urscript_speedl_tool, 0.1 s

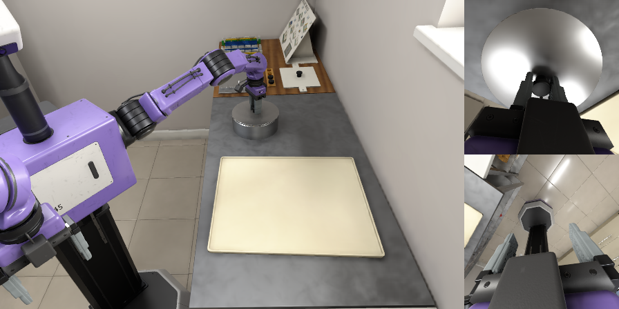R -327 488 292, 0 100 0, -67 0 -74, 94. L 61 764 1216, 0 100 0, 43 0 -90, 31. Base. Camera 857, -4 64 77, 100 6 0

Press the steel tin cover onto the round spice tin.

speedl(in_tool([0.000, 0.000, 0.000, 0.00, 0.00, 0.00]), a=5) # right
rq_move(0) # right
speedl(in_tool([-0.001, 0.003, 0.042, 0.00, 0.00, 0.00]), a=5) # left
rq_move(255) # left
set_base([0.000, 0.000, 0.00])
